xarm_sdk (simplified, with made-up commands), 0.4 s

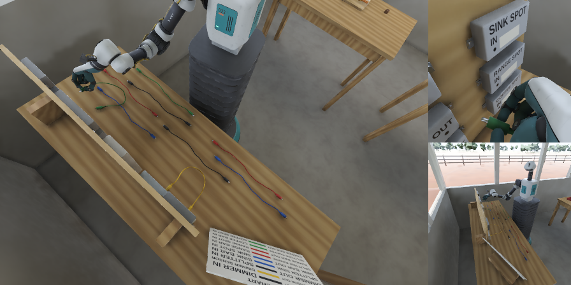R 521 -441 209, 59 11 -80, 12 -99 -5, 2, tips 19 34 106, 19 58 108, 7 45 64, -10 42 56, -22 41 51. Base. Camera 791 243 1009, -38 -8 -92, -45 89 11
arm.set_servo_cartesian([520.5, -441.0, 209.1, -176.3, -37.0, 4.6])
arm.set_gripper_position(22)
arm.move_thumb(18.6, 33.7, 106.1)
arm.move_index(18.8, 57.6, 107.7)
arm.move_middle(6.6, 44.8, 63.7)
arm.move_ring(-10.4, 42.4, 56.2)
arm.move_little(-21.8, 41.3, 51.5)
base.move(0.0, 0.0, 0.0)

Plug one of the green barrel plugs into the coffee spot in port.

arm.set_servo_cartesian([506.2, -490.5, 124.9, -175.2, -28.1, -8.1])
arm.set_gripper_position(5)
arm.move_thumb(18.6, 36.2, 104.7)
arm.move_index(19.4, 53.3, 105.7)
arm.move_middle(6.6, 44.3, 63.3)
arm.move_ring(-10.0, 41.9, 56.3)
arm.move_little(-21.4, 41.1, 51.4)
base.move(-0.1, -0.2, 0.0)
